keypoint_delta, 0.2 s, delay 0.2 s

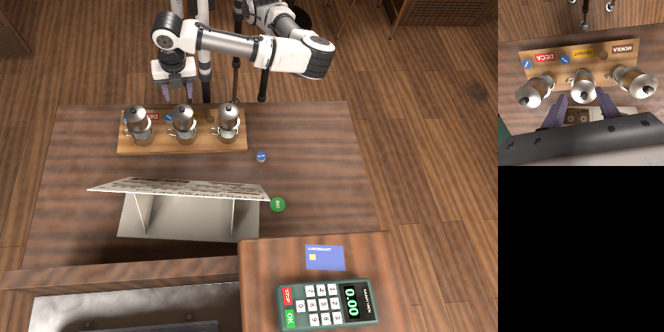R -148 757 600, -1 100 -1, 98 1 20, 53. Base. Camera 973, 7 89 45, 100 -7 0

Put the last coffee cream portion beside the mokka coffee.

R595523443501500499501500499 B500500500
